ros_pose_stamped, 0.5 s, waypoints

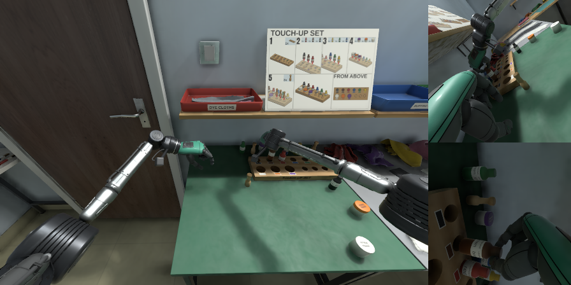R 714 -293 856, 26 -65 -71, 93 37 0, 5, tips 15 33 124, 15 61 125, 6 45 63, -10 43 56, -22 41 51. L 582 35 868, 5 -43 -90, -11 89 -43, 21, tips 15 -22 124, 15 -71 125, 6 -44 75, -10 -40 66, -22 -39 59. Base. Head 0 28. Camera 154 0 1296, 81 0 -59, 0 -100 0
right_pose: {position: {x: 0.7139, y: -0.2933, z: 0.8561}, orientation: {x: 0.521, y: 0.764, z: -0.212, w: 0.314}}
right_gripper: {position: 0.0050}
right_thumb: {thumb_x: 0.0152, thumb_y: 0.0330, thumb_z: 0.1238}
right_index: {index_x: 0.0155, index_y: 0.0609, index_z: 0.1249}
right_middle: {middle_x: 0.0064, middle_y: 0.0452, middle_z: 0.0627}
right_ring: {ring_x: -0.0104, ring_y: 0.0425, ring_z: 0.0559}
right_little: {little_x: -0.0217, little_y: 0.0411, little_z: 0.0511}
left_pose: {position: {x: 0.5821, y: 0.0348, z: 0.8678}, orientation: {x: -0.062, y: 0.973, z: -0.221, w: 0.012}}
left_gripper: {position: 0.0206}
left_thumb: {thumb_x: 0.0151, thumb_y: -0.0220, thumb_z: 0.1244}
left_index: {index_x: 0.0155, index_y: -0.0713, index_z: 0.1255}
left_middle: {middle_x: 0.0065, middle_y: -0.0440, middle_z: 0.0747}
left_ring: {ring_x: -0.0100, ring_y: -0.0400, ring_z: 0.0658}
left_little: {little_x: -0.0217, little_y: -0.0388, little_z: 0.0594}
base: {forward: 0.0000, left: 0.0000, turn_left: 0.000}
head: {pan: 0.002, tilt: 0.490}

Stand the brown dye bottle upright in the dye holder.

right_pose: {position: {x: 0.7129, y: -0.2893, z: 0.8507}, orientation: {x: 0.519, y: 0.766, z: -0.220, w: 0.309}}
right_gripper: {position: 0.0000}
right_thumb: {thumb_x: 0.0173, thumb_y: 0.0492, thumb_z: 0.1185}
right_index: {index_x: 0.0184, index_y: 0.0452, index_z: 0.1196}
right_middle: {middle_x: 0.0063, middle_y: 0.0450, middle_z: 0.0632}
right_ring: {ring_x: -0.0106, ring_y: 0.0428, ring_z: 0.0557}
right_little: {little_x: -0.0209, little_y: 0.0404, little_z: 0.0518}
left_pose: {position: {x: 0.5820, y: 0.0347, z: 0.8679}, orientation: {x: -0.062, y: 0.973, z: -0.222, w: 0.012}}
left_gripper: {position: 0.0208}
left_thumb: {thumb_x: 0.0152, thumb_y: -0.0227, thumb_z: 0.1244}
left_index: {index_x: 0.0154, index_y: -0.0711, index_z: 0.1254}
left_middle: {middle_x: 0.0064, middle_y: -0.0439, middle_z: 0.0747}
left_ring: {ring_x: -0.0100, ring_y: -0.0399, ring_z: 0.0659}
left_little: {little_x: -0.0215, little_y: -0.0393, little_z: 0.0593}
